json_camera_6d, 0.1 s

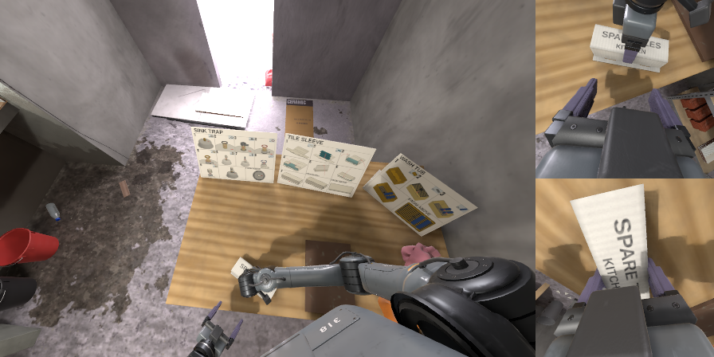R -63 450 849, 1 39 92, 56 -77 32, 71. L -150 527 724, 38 -21 90, 83 51 -23, 94. Base. Camera 989, 0 -41 -91
{"right": {"position": [-0.063, 0.450, 0.849], "rotation": [-0.829, -0.512, 0.225, 0.559, -0.767, 0.315], "gripper": 0.071}, "left": {"position": [-0.150, 0.527, 0.724], "rotation": [0.416, -0.832, -0.366, 0.828, 0.513, -0.227], "gripper": 0.094}, "base": [0.000, 0.000, 0.000]}

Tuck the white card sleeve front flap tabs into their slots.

{"right": {"position": [-0.062, 0.450, 0.851], "rotation": [-0.829, -0.510, 0.229, 0.558, -0.778, 0.288], "gripper": 0.063}, "left": {"position": [-0.150, 0.527, 0.724], "rotation": [0.416, -0.832, -0.367, 0.828, 0.513, -0.227], "gripper": 0.094}, "base": [0.000, 0.000, 0.000]}
